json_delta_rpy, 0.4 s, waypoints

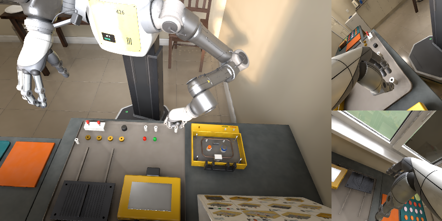R 561 38 442, 0 0 -100, 100 0 0, 104, tips 9 -10 133, 25 112 135, 7 113 135, -11 113 131. L 316 345 55, 0 0 -100, -15 99 0, 25, tips 15 -30 135, 26 -71 135, 7 -72 135, -11 -43 71. Base. Camera 856 467 836, -61 -20 -77, -30 95 0

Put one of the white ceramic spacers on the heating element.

{"right": {"position": {"x": 0.1, "y": 0.1, "z": -0.1}, "rotation": {"roll": -0.1, "pitch": 0.1, "yaw": 0.0}}, "left": {"position": {"x": 0.1, "y": 0.2, "z": -22.3}, "rotation": {"roll": 0.0, "pitch": 0.0, "yaw": 0.4}, "thumb": {"thumb_x": -0.3, "thumb_y": 0.0, "thumb_z": 0.0}, "index": {"index_x": -0.2, "index_y": 0.5, "index_z": 0.1}, "middle": {"middle_x": 0.2, "middle_y": 0.2, "middle_z": 0.4}, "ring": {"ring_x": 0.0, "ring_y": 0.0, "ring_z": -0.8}}, "base": {"forward": 0.0, "left": 0.1, "turn_left": 0.0}}
